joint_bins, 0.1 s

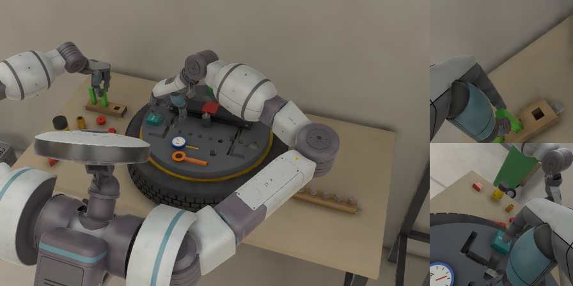R joints 133 34 -85 102 111 -62 -26, 694 61 212, 2 2 -100, -1 100 2, 48, tips 21 10 153, 21 102 155, 8 54 92. L joints 131 64 -95 94 72 -55 33, 860 412 103, 0 0 -100, -100 5 0, 3, tips 21 -40 153, 24 -72 155, 9 -54 84. Torso joints 260. Base. Camera -501 -511 1359, 68 23 -70, 32 -95 0

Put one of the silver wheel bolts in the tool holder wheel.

128 128 128 128 128 128 128 84 128 128 128 128 128 128 128 128 128 128 128 128 128 128 128 128 0 128 128 128 128 128 128 128 128 127 128 128 128 128
